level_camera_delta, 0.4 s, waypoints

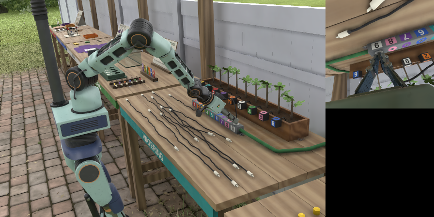R 279 665 1503, 65 70 28, -38 -3 93, 10. Base. Camera 1595, -3 36 93, 100 9 0

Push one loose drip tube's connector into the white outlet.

R493529500499500506490 B499500500
